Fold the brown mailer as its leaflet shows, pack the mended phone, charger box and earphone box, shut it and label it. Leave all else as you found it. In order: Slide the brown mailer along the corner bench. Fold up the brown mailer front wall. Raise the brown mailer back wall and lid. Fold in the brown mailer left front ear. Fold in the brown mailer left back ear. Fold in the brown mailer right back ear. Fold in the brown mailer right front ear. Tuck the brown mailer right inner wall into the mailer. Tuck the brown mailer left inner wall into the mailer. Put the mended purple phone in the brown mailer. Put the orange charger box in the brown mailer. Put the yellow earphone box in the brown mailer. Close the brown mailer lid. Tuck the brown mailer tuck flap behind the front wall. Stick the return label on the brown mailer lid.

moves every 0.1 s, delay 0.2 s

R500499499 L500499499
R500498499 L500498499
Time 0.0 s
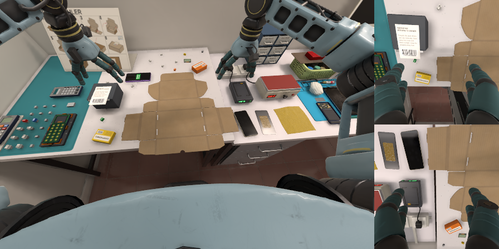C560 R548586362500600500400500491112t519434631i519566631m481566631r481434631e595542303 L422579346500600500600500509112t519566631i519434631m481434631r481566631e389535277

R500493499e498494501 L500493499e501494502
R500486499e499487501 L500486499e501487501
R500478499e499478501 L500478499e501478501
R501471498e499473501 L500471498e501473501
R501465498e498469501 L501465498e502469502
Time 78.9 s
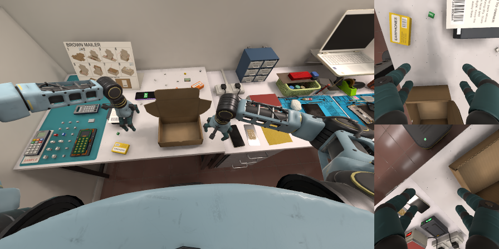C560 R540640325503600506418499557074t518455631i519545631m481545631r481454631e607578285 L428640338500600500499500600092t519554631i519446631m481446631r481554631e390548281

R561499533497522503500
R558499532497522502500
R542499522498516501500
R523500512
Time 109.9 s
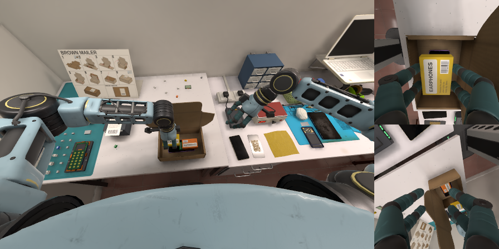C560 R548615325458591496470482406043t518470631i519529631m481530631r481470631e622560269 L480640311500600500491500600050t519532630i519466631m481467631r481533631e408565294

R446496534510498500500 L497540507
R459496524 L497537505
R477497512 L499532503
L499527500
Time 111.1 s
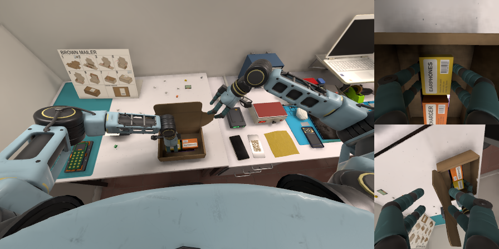C560 R530614337458590506473493404043t518470631i519530631m481530631r481470631e612568284 L480665313500600500491500600053t519534631i519464631m481465631r481534631e414576293

Li500494500m500494500r500507500
Lt500504500
hold
hold
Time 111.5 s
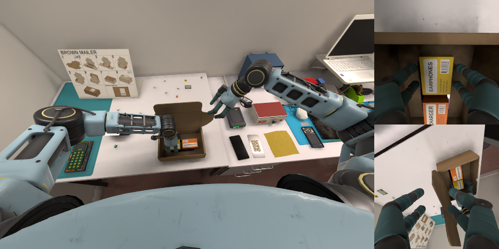C560 R530614337458590506473493404043t518470631i519530631m481530631r481470631e612568284 L480665314500600500491500600069t519543631i519457631m481458631r481542631e414576293

L500497499
L500486499
L500471499
L499457497
L499448494t500493500i500506500m500506500r500494500
L495444492500498498500t500487500i500512500m500512500r500488500e480472499
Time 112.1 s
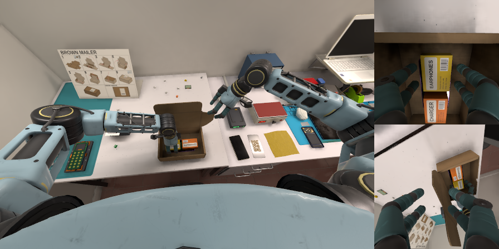C560 R530614337458590506473493404043t518470631i519530631m481530631r481470631e612568284 L480660313500600500491500600069t519543631i519457631m481458631r481543631e412573293

L488443491499497496500i500512500r500488500
L475447494499493491500t500497500i500505500m500505500r500495500
L463452498498490487500t500498501i500504500m500504500r500496500
L453458501498488483500t500497500i500505499m500505499r500495499
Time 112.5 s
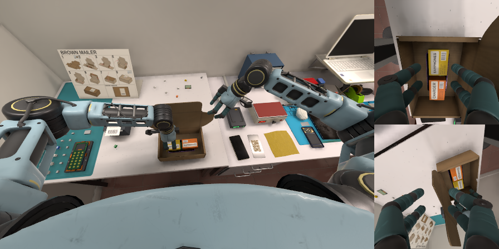C560 R530614337458590506473493404043t518470631i519530631m481530631r481470631e611568284 L478642311503600501489500599048t519531631i519467631m481467631r481532631e403564291

R498499499500500500500 L448460502499486481500t499500500i500501500m500501500r500499500
R499499499 L447461504499486481500t500499500i500501500m500501500r500499500
L449461507500485482500t500501500r500501500
L454461516501486484500
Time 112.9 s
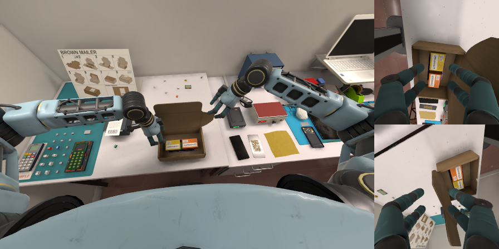C560 R530614337457590506473493404043t518470631i519530631m481530631r481470631e612568284 L464628312521598501476504597044t518530631i519470631m481470631r481529631e384558273

L462464527502486486500
L477475541503488490500
L492488549504490493500t500499500e506497514
L501497540
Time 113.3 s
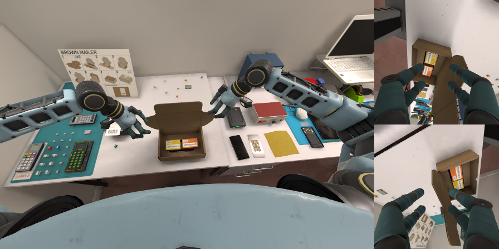C560 R530614337457590506473493404043t518470631i519530631m481530631r481470631e612568285 L450616318538592507462508592044t519531631i519470631m481470631r481530631e377554260

hold
hold
hold
L500499498501499500500
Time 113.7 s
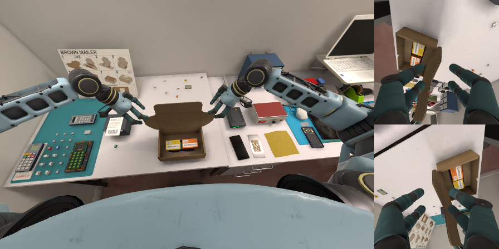C560 R530614337457590505473493404043t518470631i519530631m481530631r481470631e612568284 L449614330541590512457508590043t519530631i519470631m481470631r481530631e379554264

hold
hold
hold
hold
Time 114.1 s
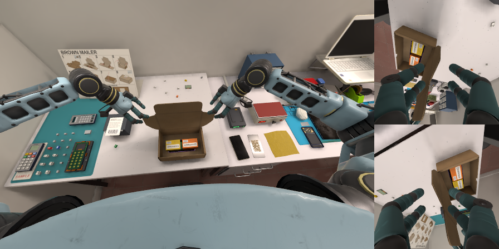C560 R530614337458590506473493404043t518470631i519530631m481530631r481470631e612568285 L450614330541590513456507589043t519530631i519470631m481470631r481530631e379554264

hold
L500499498
L501499498
hold
hold
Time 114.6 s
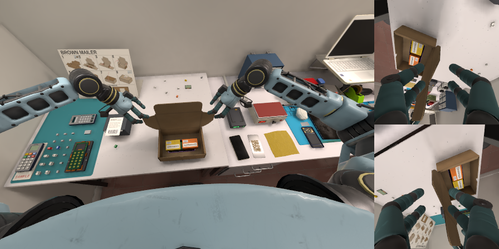C560 R530614337457590506473493404043t518470631i519530631m481530631r481470631e612568284 L450614330541590513456507589043t519530631i519470631m481470631r481530631e379554264

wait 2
R492508498 L508508500
R484517498 L516516501
R478523498500502500500 L522522502500499500500
R479522499499505500500 L522521503499496500500
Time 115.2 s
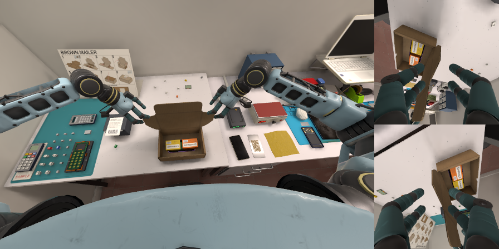C560 R529615337457590506473493404043t518470631i519530631m481530631r481470631e612569285 L451615330541590513456507589043t519530631i519470631m481470631r481530631e379554264

R484517499498509500500 L518517502498492500500
R489511498497514500500 L513511500497487499500
R493506497495518500500 L508506498496482499500
R496502496494521500500 L504502497494479499500
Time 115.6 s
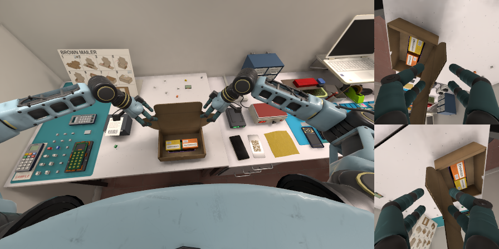C560 R522622337458590507467491406043t518470631i519530631m481530631r481470631e608573287 L457622331540590514451509587043t519530631i519470631m481470631r481530631e382557269

R498500496493522499500 L503500497493478500500
R498499496493523499500 L502499497493477500500
R498499495493522498500 L503499496492477501500
R498499495492522497500 L503499494492477501500
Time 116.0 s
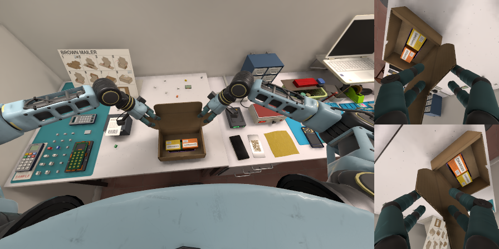C560 R521623336461591510443485419043t518470631i519530631m481530631r481470631e606574288 L459623331537591517430515570043t519530631i519470631m481470631r481530631e383558271

R497499493491522497500 L504499493491478501500e505496508
R497499492490522497500 L505499493490478501500
R496499491490522498500 L506500493489479500500m500499500
R495500491489522500500 L507500492489479499500
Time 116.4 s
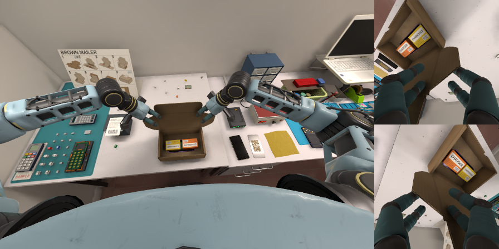C560 R520623334467594510425480437045t518468631i519530631m481530631r481470631e605575289 L460623329532593517415520549045t518531631i519470631m481470631r481530631e384557273

R493500491489521501500t500502500i500499500m500499500r500501500 L508500492489479498500
R492500490488521502500t500505499i500493499m500493499r500507499 L510499491488478497500
R490500489488521502500t500509499i500488498m500489498r500512498 L511500491488479495500
R488500489488521504500t500510498i500488497m500488497r500512497e494503504 L514500490489479494500t501496499
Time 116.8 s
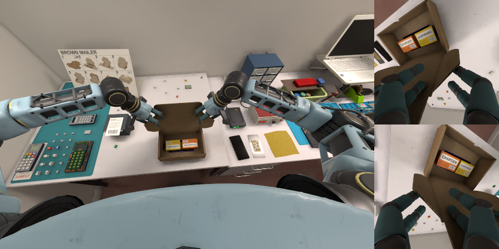C560 R519623332469595507412474460044t518467631i519528631m481528631r481472631e603577291 L462623327530595512407526524046t518532631i519470631m481470631r481530631e385557275

R486500488489521505500t500506499i500495499m500495499r500505499 L516500490490479493500i500504500m500504500r500496500
R484499488491521507500t500506499i500498500m500497500r500502500 L518500490492478492500t500494499i500509499m500509499r500491499
R483499488492522506500i500501501m500501501r500500501 L518499492493478493500t500492499i500512498m500512498r500488498
R482499490492522504500t501503500i500502501m500504502r500500501 L518499494493478494500t500494499i500507498m500505498r500493498
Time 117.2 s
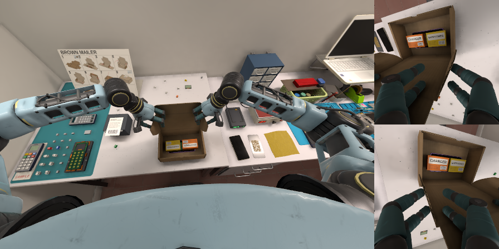C560 R515623329466594503407467482030t518472630i519518629m481519629r481480629e602577291 L466623324533594509406533502043t519531631i519472631m481472631r481529631e386558275

R482500492491522503500t501499501i500503501m500506502r500501500 L518499496492478496500t500499500i500500499m500498500r500495499
R485499494491521502500t500498501m500503501r500503500 L515499497491479496500t500502500i500497500r500495499
R502499496494515502500t499500500i500499500m500498499r500505499 L500499495494485498500t500501501i500499501m500498501r500497500e498498498
R521497496t499499499i500500499m500498498r500503499 L482497492t500502500i500499500m500499500r500499500e487494484
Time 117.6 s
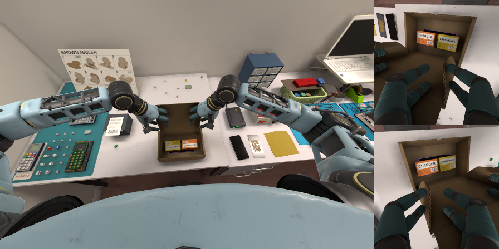C560 R510623326463593503408463509030t519474631i519520630m481521630r481471631e600580292 L471623323536593510411538475031t519526630i519479629m481479629r481532631e387560277

R534491496t500497499i500502499m500501499r500501499 L468491490499497499500i500498500m500499500r500501500
R538484497499501500500t500497500i500503500 L463484491499499499500i500498500r500501500
R538480503496503501500t500498500i500503500r500498500 L461481497496497498500r500499500
R538482511492506501500t500495500i500509501m500509501r500495500 L460482505493494498500t500503500i500493500m500493500r500502500
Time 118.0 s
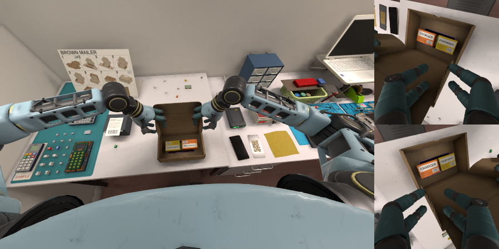C560 R517621325462592504410462520035t518471630i519522629m481521629r481472631e605577287 L464621320537592510415538464036t519529630i519477630m481477630r481531631e382558270

R535489519488510501500t500497500i500509501m500510501 L462489514489490497500t500504500i500491501m500491501
R529495524485514501500t500498500i500508501m500509501 L468495519486487497500i500492501m500492501
R516501526484516500500t500499501i500505501m500506501r500498501 L480501523484484498500t500502501i500495501m500495501
R505504525484518498500 L492504523483482499500i500497501m500497501
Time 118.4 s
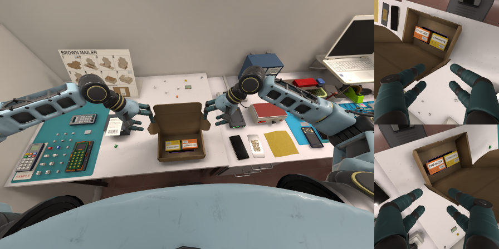C560 R529616330461592497413464533046t518468630i519530630m481530630r481468631e610573284 L452616324539592504420537453047t519532630i519470630m481470630r481533631e379556265

R497505523484518496500 L499505524483482501500
R493506521485517496500i500501500r500499500 L503506522484483501500
R490511514490512497500i500501500 L507510515489488501500
R487515505495507498500 L512516507
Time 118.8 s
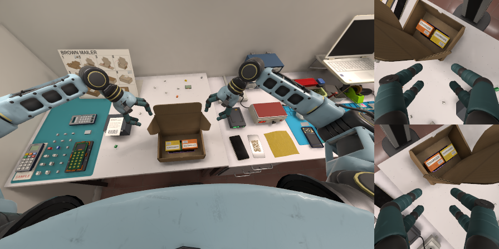C560 R530618337461592488420473553050t518467631i519533631m481533631r481467631e606575288 L450618330540591495430527434050t519534631i519467631m481467631r481533631e382557270

R485519498m500501500 L515519500e509505511
R484519494500502500500 L518519497500498500500
R482515492499503500500 L519514495499496500500
R480509490498505500500 L522509493498495500500
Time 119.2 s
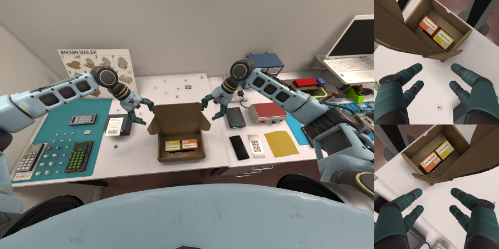C560 R525623339463591485424479561050t518467631i519533631m481533631r481466631e600578293 L454623333540591491436522426051t519533631i519467631m481467631r481533631e387559277

R479505487499505501500 L523505492499495499500
R479503486501504503500 L523503489501496498500
R484506483505500506500t501500500 L519505485506500496500
R490509479509497508500 L513509481511503494500
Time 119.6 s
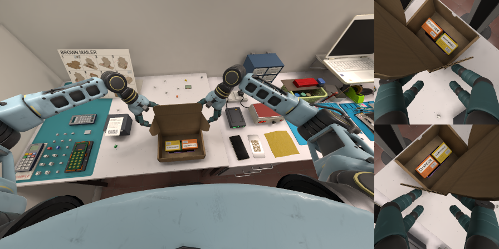C560 R518626336461591486427479565051t518466631i519533631m481533631r481466631e598580293 L462626331541591492440521423051t519534631i519467631m481467631r481533631e389560278

R496512476513493511500 L508512478515507491500
R499513475515492512500 L505514476517508490500
R500514475516491513500 L504514475517509490500
R501515475515490512500t500498499i500504500m500504500r500497500 L504515475517510491500t500502500i500496500m500496500r500504501
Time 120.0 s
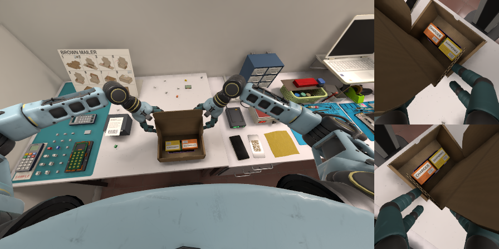C560 R516629329452588494427464558051t519466631i519533631m481533631r481466631e603582286 L465629325548588502438536430051t519534631i519467631m481467631r481533631e385562272

R500515476515488510500t500497499i500504500 L505515476517512492500t500503500r500504501
R499516478514486507500t500494500i500507500m500506501r500494500e513497483 L506516479516514495500t500506499i500493500m500494500r500506500
R497518481513483504500t500494500i500507500m500505500 L506517482514517498500t500506499i500493499
R495520483512480500500t500495500 L507519484512519502500t500505499
